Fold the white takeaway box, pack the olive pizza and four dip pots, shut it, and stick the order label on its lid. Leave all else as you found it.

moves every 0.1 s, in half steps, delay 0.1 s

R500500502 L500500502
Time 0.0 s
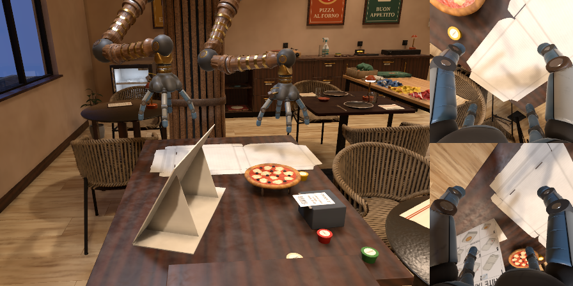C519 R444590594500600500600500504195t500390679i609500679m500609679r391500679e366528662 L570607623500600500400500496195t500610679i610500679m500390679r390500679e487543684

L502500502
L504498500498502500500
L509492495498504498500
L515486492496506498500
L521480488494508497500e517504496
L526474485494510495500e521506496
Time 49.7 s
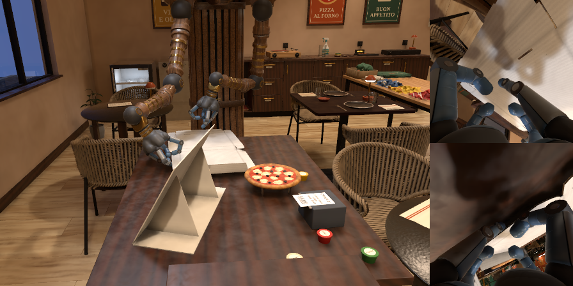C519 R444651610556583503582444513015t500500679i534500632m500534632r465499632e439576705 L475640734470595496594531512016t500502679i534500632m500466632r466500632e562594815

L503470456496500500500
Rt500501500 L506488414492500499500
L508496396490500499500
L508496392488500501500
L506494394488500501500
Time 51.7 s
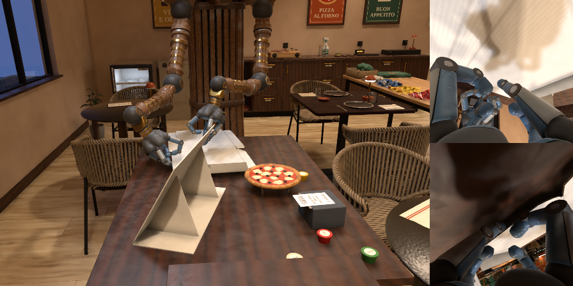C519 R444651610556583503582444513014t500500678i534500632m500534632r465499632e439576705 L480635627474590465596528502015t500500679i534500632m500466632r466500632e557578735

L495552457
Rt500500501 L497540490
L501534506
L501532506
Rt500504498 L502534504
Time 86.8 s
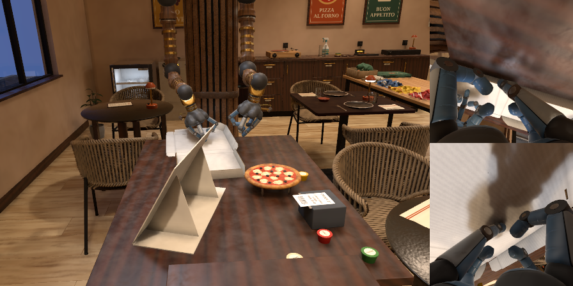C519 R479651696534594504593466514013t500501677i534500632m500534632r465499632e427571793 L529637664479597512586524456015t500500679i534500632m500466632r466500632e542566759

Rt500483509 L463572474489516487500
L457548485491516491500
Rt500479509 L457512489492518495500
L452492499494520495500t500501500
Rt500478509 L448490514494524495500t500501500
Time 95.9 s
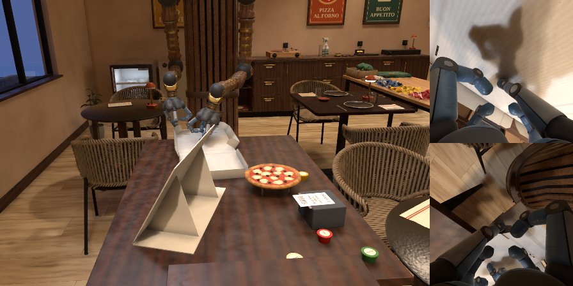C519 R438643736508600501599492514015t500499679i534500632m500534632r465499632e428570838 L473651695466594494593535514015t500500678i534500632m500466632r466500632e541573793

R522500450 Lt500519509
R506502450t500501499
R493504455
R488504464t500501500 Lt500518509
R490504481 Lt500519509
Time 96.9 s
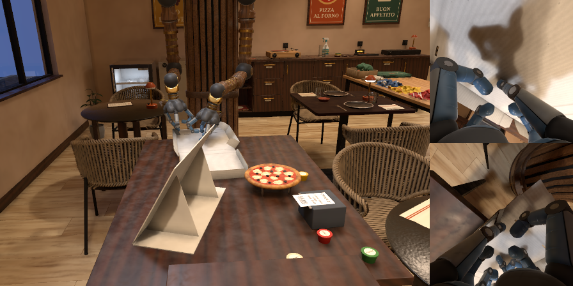C519 R440644723508600501599492514013t500501678i534500632m500534632r465499632e427572825 L473651695466594494593535514013t500498678i534500632m500466632r466500632e541573793

hold
hold
R498504500 Lt500520509
Rt500499501
R498504500
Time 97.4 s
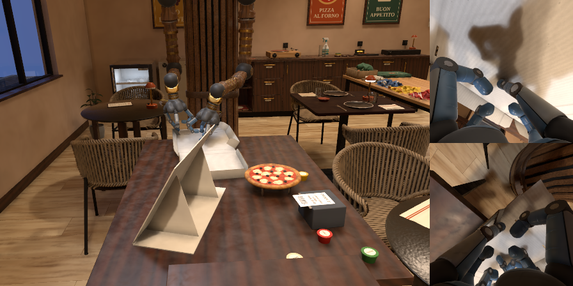C519 R440644723508600501599492514015t500500679i534500632m500534632r465499632e427572825 L473651695466594494593535514014t500499678i534500632m500466632r466500632e541573793

hold
Lt500519509
hold
R499492506500500498500
R502474518501500494500
R487460509502500486500
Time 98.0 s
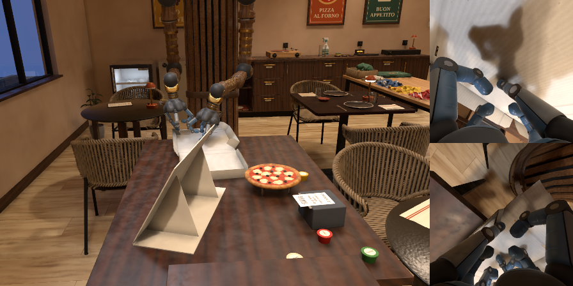C519 R440641724510599501598490514015t500499679i534500632m500534632r465499632e427572827 L473651695466594494593535514013t500498678i534500632m500466632r466500632e541573793

R456454477502496478500 Lt500520509
R438460443505490476500
R438476425506484479500 Lt500521509
R447488414506480483500t500501499
R456496407504476486500
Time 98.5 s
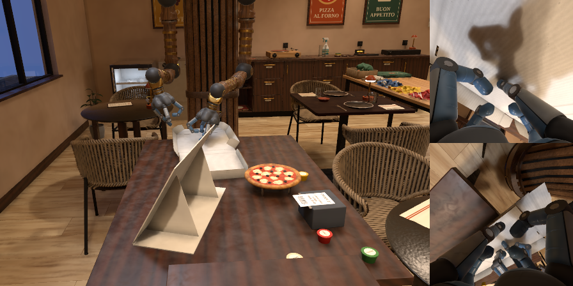C519 R427632710528596508593471524015t500500679i534500632m500534632r465500632e423573806 L473651695466594494593535514013t500499678i534500632m500466632r466500632e541573793

R471498402501474492500
R489500400500476498500 Lt500521509
R503502398498478502500
R512502397496478504500 Lt500521509
R514500397495478506500
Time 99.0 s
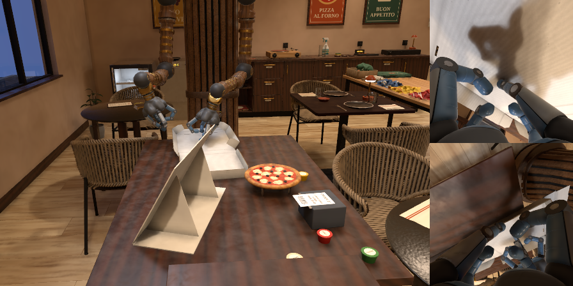C519 R425632682529594515583467544014t500500678i534500632m500534632r465500632e418566774 L473651695466594494593534514014t500499678i534500632m500466632r466500632e541573793

R514500397495478506500
R515504399495480506500 Lt500520509
R517508399493480505500
R523518406491478507500
R527534419489478511500 Lt500519509
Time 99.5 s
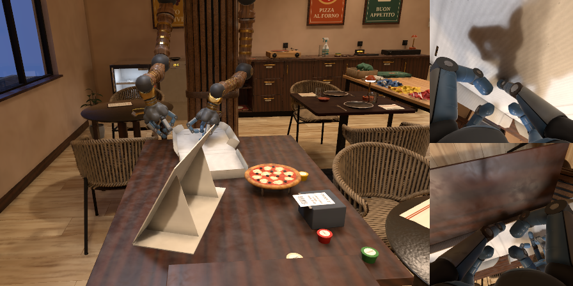C519 R430634654521596518573472562014t500500678i534500632m500534632r465500632e417550744 L473651695466594494593534514014t500499677i534500632m500466632r466500632e541573793

R535554443489480511500 Lt500518509
R542570470487482511500
R546562489487484509500 Lt500520509
R547530497489484507500
R548502505492482503500 Lt500521509
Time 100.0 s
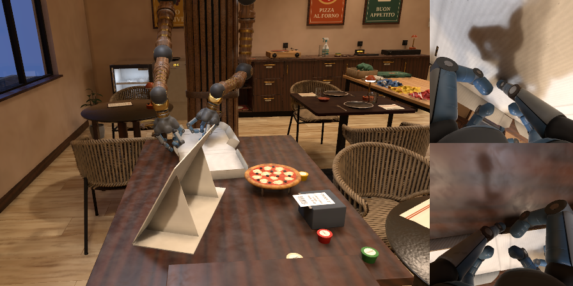C519 R440646646510599513563483576014t500500678i534500632m500534632r465500632e425541733 L474651695466594494593534514013t500498678i534500632m500466632r466500632e541573793

R548494519494476503500
R540492535496476504500 Lt500521509
R531494548496478502500
R516500554496480502500t500501500
R500506554498482502500 Lt500520509
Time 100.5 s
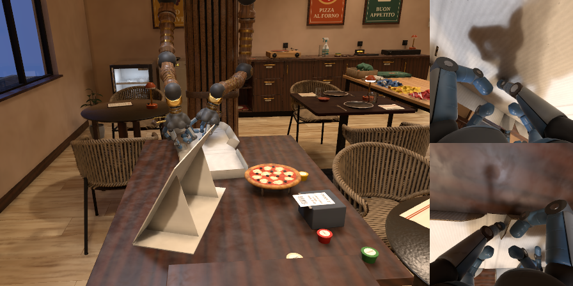C519 R450644656505599509544490589016t500499679i534500632m500534632r465500632e426553748 L473651695466594494593535514014t500499677i534500632m500466632r466500632e541573793

R486510551498484502500 Lt500519509
R475512543498482500500 Lt500518509
R470514533498484500500 Lt500517509
R464514520500488500500 Lt500519509
R471512511 L498502502
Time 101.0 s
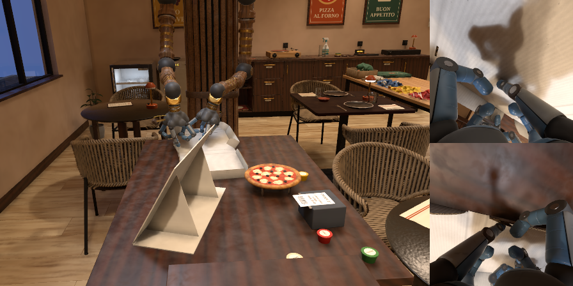C519 R444646664503600508531492595013t500501679i534500632m500534632r465500632e423560760 L473651695466594494593535514012t500497677i534500632m500466632r466500632e541573793

R483508506502498502500t500499500 L508460487t500521509
R500490500502506502500 L526428483500500496500t500520508
R517462490502520500500 L537418496501500494500t500499500
R516446482504528496500t500498501 L555428512501502490500t500487495
R500454482511530495500 L576444525504502484500t500484493
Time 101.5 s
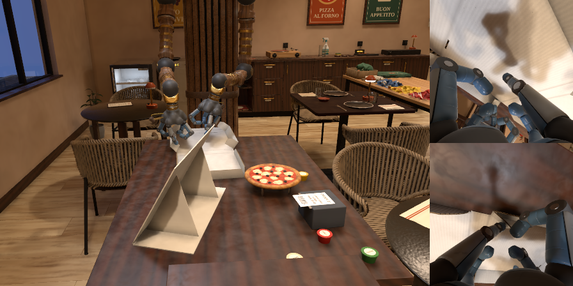C519 R444638662506599510545488589015t500500679i534500632m500534632r465500632e423559758 L483633695471596495595529514023t500508683i534500632m500466632r466500632e541573794

R486464480513528493500 L587456532504500482500t500489495
R482466478513526491500t500501500 L591460534504500480500
R487474487509520493500 L572468526504502484500t500498499
R494488495504510498500 L535486514
L511498505502500496500
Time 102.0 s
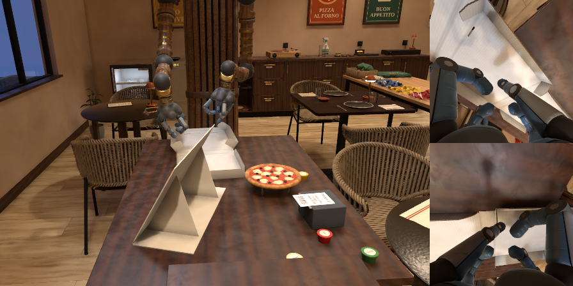C519 R441632658512598517559479578014t500500679i534500632m500534632r465500632e422554750 L500625701481598497597519514015t500500679i534500632m500466632r466500632e544573801

R500502502500500500500
R500502502 L500502502500500498500
Rt500499500 L500502502
hold
hold
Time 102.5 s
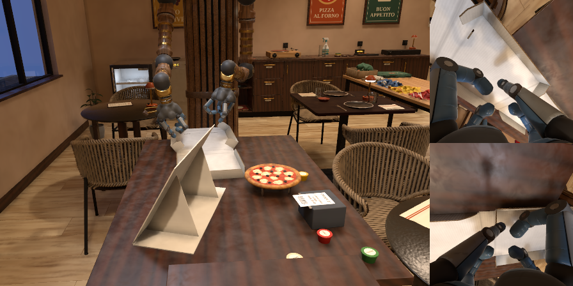C519 R441632658512598517559479578015t500500679i534500632m500534632r465500632e422554750 L500625701483598498597517514015t500500679i534500632m500466632r466500632e544573801

Lt500501500i501500501r499500501
Lt500516506i505500513m500496513r495500513
Lt500552512i524500537m500476537r476500537
Lt500579508i555500545m500445545r445500545
Lt500586495i568500531m501432531r432500531
hold
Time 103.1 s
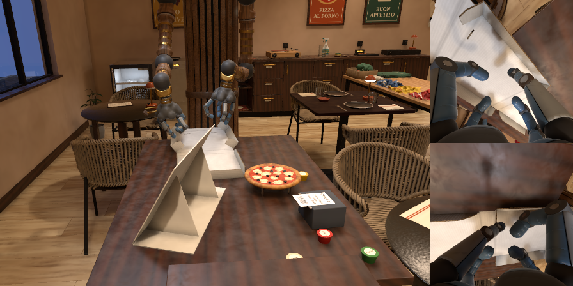C519 R441632658512598517559479578015t500500679i534500632m500534632r465500632e422554750 L500625701483598498597517514143t500579689i584500680m500416680r416500680e544573801

hold
Lt500511495i508500498m500492498r492500498
Lt500506497
Lt500505498
Lm500499500
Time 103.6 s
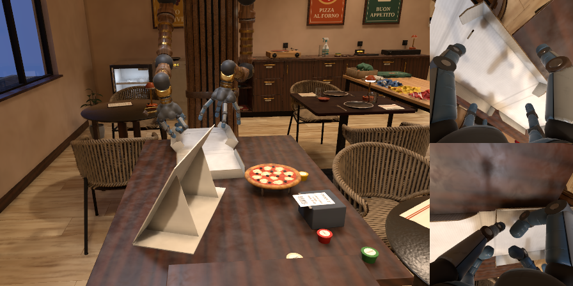C519 R441632658512598517559479578015t500500679i534500632m500534632r465500632e422554750 L500625701483598498597517514195t500610679i609500679m500391679r390500679e544573801

R500500504 Lt500493500i497500500m500503500r503500500
R495500511500506500500 L504502500500494498500t500486500i491500500m500509500r509500500
R490502519500514500500 L508504501501486494500i487500500m500512500r512500500
R487502523500516500500 L508504501501484492500t500492500i488500500m500512500r512500500
R489500525500516498500 L508502501501484492500t500495500i488500500m500512500r512500500
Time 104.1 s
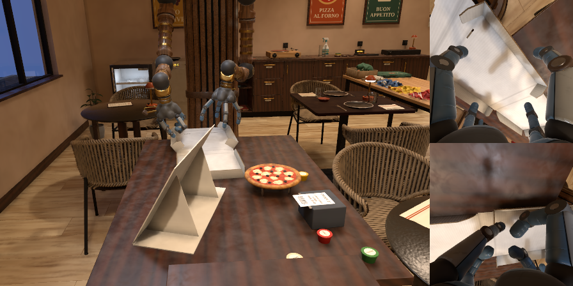C519 R440632661514598516564479574015t500500679i534500632m500534632r465500632e421557754 L501625701486599497597515521177t500597679i598500679m500401679r401500679e543573801

R489500523500516498500 L508502499501484494500t500495500i488500500m500512500r512500500
R489502523500516500500 L508504501501484494500t500495500i488500500m500512500r512500500
R489502523502516500500 L510504501501486492500t500494500i488500500m500512500r512500500
R489502525502516500500 L508504499499486492500t500493500i488500500m500512500r512500500
R487500523500516500500 L508504499499484494500t500492500i488500500m500512500r512500500
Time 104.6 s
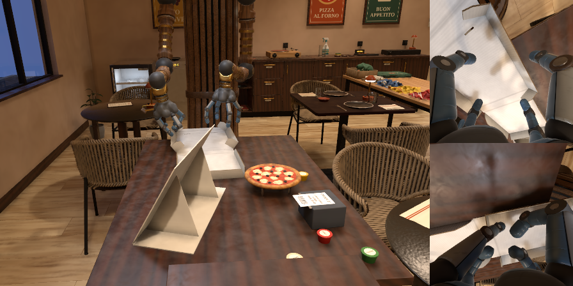C519 R437632667517598514574478563015t500500679i534500632m500534632r465500632e420561762 L504626700493600496593508535150t500589679i580500679m500419679r419500679e543573800

R487502523500516500500 L508504501501484494500t500491500i488500500m500512500r512500500
R487500523500516498500 L510502501501484492500t500490500i488500500m500512500r512500500
R489502523502516498500 L508502499501484492500t500490500i489500500m500511500r511500500
R489502523502516500500 L508504501501484494500t500491500i495500500m500505500r505500500
R489500523500514500500 L508504501501486494500t500490500i496500500m500504500r504500500
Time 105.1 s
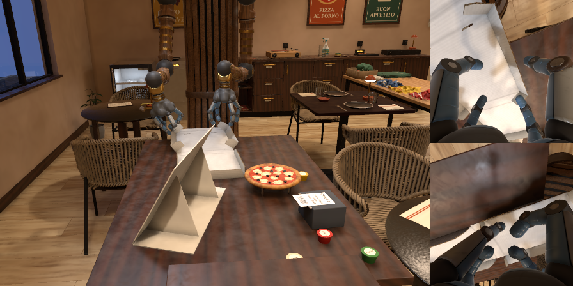C519 R433632673519597511584478549015t500500679i534500632m500534632r465500632e420564769 L507627700500600496586501550116t500573679i563500679m500437679r437500679e543573799

R489500523500514500500 L508504501501486492500t500488500
R489502523500516500500 L508502499501484492500t500497499i493500499m500507499r507500499
R489502523500516498500 L510504499501484494500t500490498i481500496m500519496r519500496
R489500523500516498500 L510504499501484494500t500499500i499500500m500501500r501500500
R489502523502516500500 L510504501501484492500t500498500i506500501m500494501r494500501
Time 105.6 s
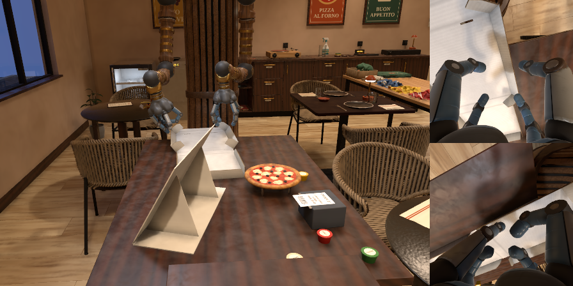C519 R430632678522597508590477538015t500500679i534500632m500534632r465500632e420567777 L509627700507600498579496561092t500561678i551500677m500449677r449500677e542573797

R490504521502514500500 L508504501501486492500t500501501
R490506521500514500500 L506508499501486494500
R490506519500514500500 L506514499501488494500
R492508519500512498500 L508516501501490494500
R494512517500512498500 L506516501501490494500
